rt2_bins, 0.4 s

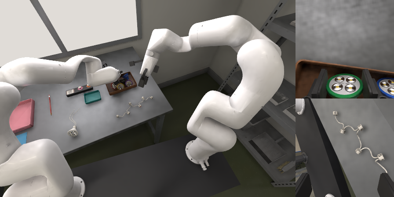R 449 -128 153, -45 47 -76, 70 -34 -63, 89. L 650 35 49, 67 1 -74, 26 -94 22, 48. Camera -32 -20 696, 56 -16 -81, -27 -96 0

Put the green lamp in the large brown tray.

0 128 128 128 128 128 128 0 128 128 124 128 128 128 74
